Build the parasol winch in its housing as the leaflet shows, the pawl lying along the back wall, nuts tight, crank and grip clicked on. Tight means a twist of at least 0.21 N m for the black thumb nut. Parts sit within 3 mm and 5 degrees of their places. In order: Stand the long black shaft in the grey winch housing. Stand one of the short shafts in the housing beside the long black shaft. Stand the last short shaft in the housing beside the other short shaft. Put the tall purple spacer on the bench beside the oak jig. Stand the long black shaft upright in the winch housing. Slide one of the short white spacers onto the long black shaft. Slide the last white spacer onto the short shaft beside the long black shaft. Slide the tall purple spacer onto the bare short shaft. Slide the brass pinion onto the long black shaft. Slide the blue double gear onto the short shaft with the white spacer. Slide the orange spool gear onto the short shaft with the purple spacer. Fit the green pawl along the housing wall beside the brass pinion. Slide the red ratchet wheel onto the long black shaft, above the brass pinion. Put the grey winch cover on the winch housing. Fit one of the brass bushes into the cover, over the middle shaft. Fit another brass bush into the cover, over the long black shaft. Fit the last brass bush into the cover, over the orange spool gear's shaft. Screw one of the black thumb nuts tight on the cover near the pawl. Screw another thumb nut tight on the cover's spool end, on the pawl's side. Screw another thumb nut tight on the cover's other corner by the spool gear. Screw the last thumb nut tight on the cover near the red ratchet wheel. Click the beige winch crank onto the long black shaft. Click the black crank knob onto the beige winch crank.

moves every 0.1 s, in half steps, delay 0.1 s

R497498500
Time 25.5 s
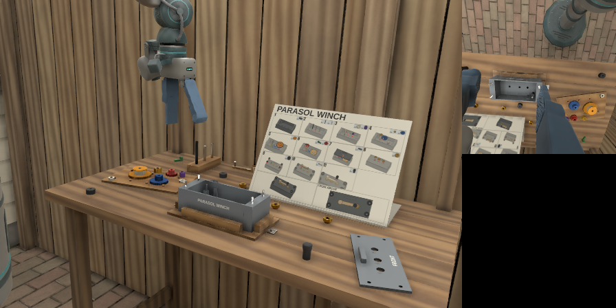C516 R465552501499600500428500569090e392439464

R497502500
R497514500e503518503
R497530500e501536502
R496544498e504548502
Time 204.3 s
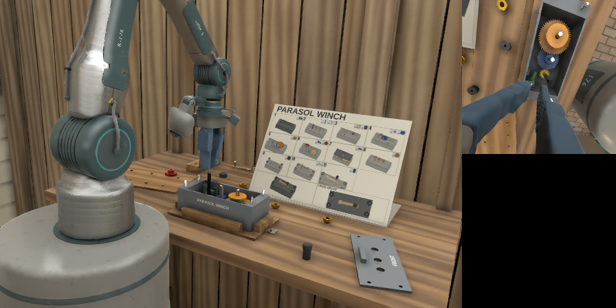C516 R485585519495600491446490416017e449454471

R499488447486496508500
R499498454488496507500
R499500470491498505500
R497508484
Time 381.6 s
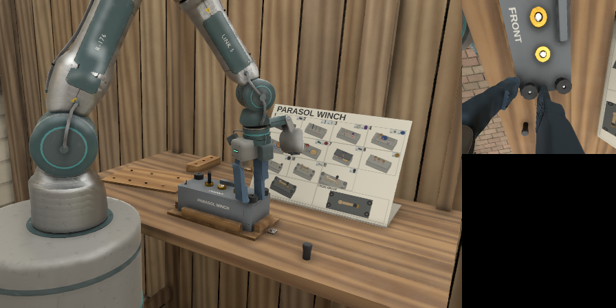C516 R519595492507600505576492565036e455458468

R483498508501390502500
R481498505502390499500
R480498501502390499500
R480498498500390500500
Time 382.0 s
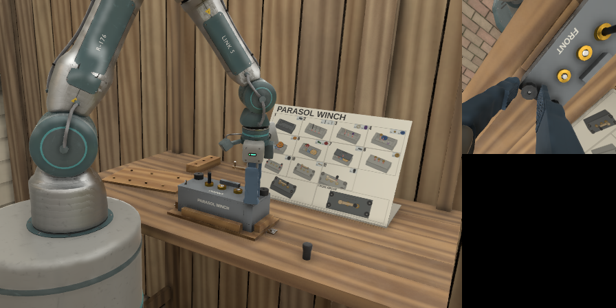C516 R515595493501600509504491600036e456459468

R482498494500390500500
R484498493500390500500
R486498488498390501500
R487498487497394500500
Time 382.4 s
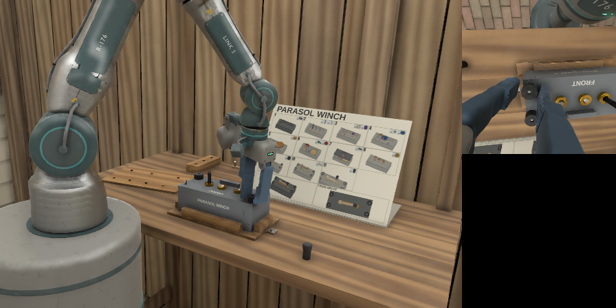C516 R512595492494600507429491570036e456459468

R493498488500410500500
R498498488500434500478
R499498493500464500500
R499498498
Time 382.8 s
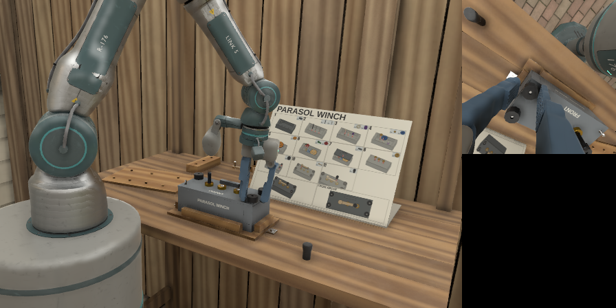C516 R512595490491600502402491518029e457459468

hold
R497498503499506498500
R498498504499524498500
R499498506499550498500
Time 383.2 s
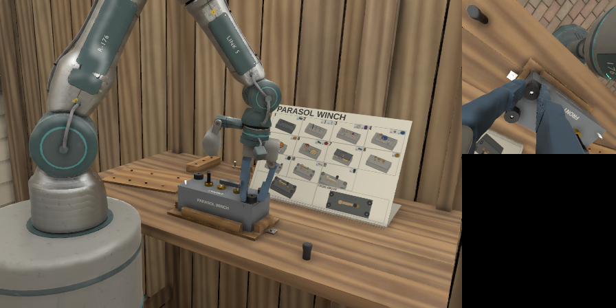C516 R512595490491600502402491519025e458459468

R502498509500578500500
R506498511500596500500
R508498509502604499500
R509498508502604499500
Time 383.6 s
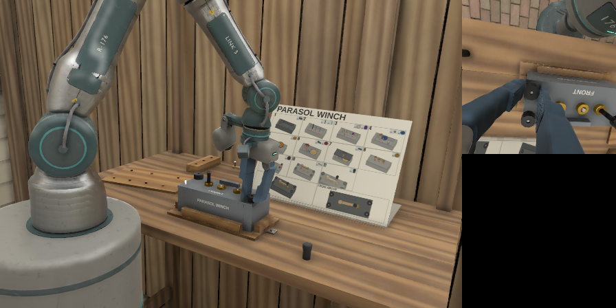C516 R513595491493600506431491571025e457459468

R509498505502604499500
R511498504500604500500
R511498501500606500500
R512496498502606499500
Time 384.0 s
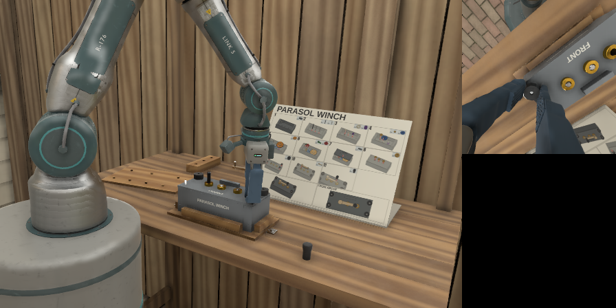C516 R515595492499600508502492600025e456459467

R510496497502604499500
R509496492502604499500
R508496491502606499500
R505498491500602500500
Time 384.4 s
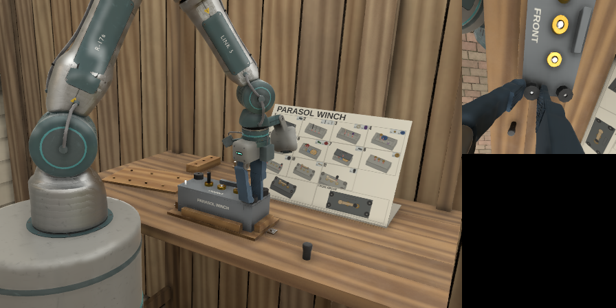C516 R518595491506600506572492569025e455458467

R504498492500586500500
R501496492500568500500
R499496493500558500500
R499496493500556500500
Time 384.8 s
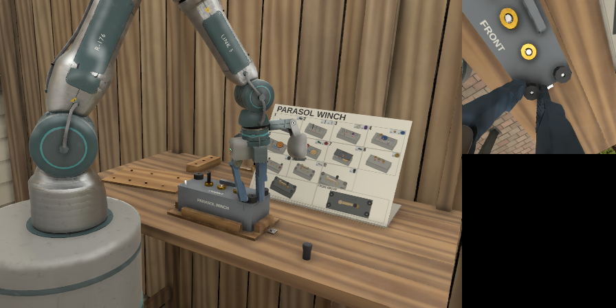C516 R519595490508600502598492516025e455458468

R498496494500550500500
R499496496500540500500
R499498498500524500500
hold
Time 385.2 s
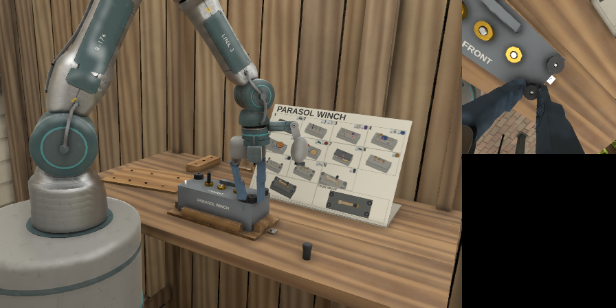C516 R519595488508600499599492485026e455458468

hold
R500496500502504499510
R500496500502504499508
hold
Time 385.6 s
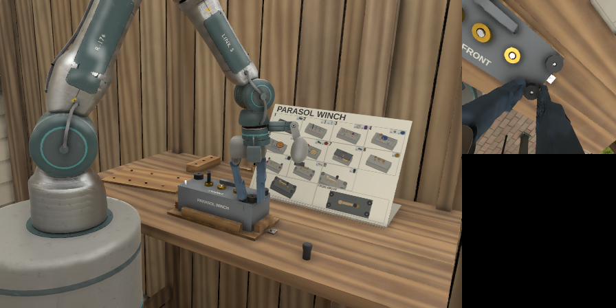C516 R519595488508600499598492483026e455458468

hold
hold
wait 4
R497500500
hold
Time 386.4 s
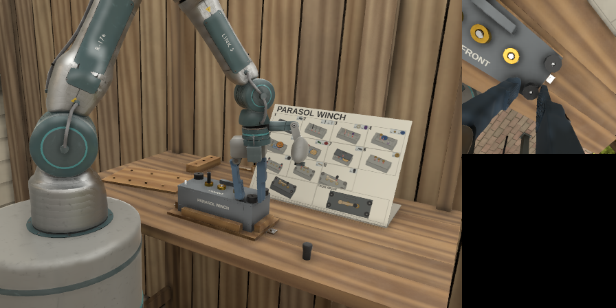C516 R519595488508600499598492482034e455458468

hold
hold
R497480500
R493464501499496498503
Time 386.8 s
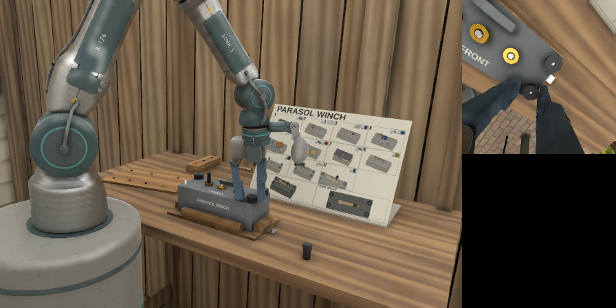C516 R519595488508600499598492482034e455458468

R475456510500482500503
R455462524498466501503
R430474538500446503500
R408486548500428503500
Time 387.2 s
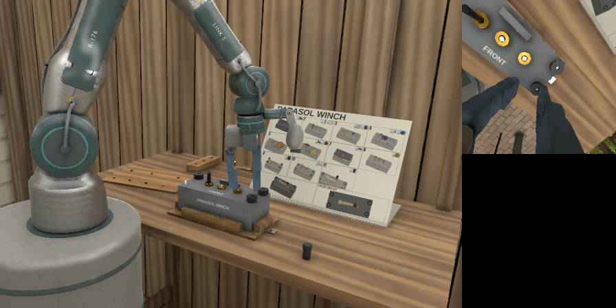C516 R514588491509600500599491495037e447455466

R398490551500420503500
R396492553500420503500
R396494553499422506500
R398498551499426506500
